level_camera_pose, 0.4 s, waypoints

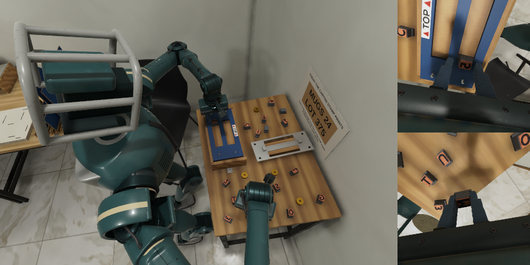R 78 765 156, 1 100 0, 92 0 -40, 23. L -32 748 542, 0 100 0, -99 0 -15, 37. Base. Camera 856, -12 84 54, 99 14 0
R520691289501600500592500460023 L492687386500600500401500485037 B500500500

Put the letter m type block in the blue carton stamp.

R516684310501600500538500407014 L513686387502600501418502442037
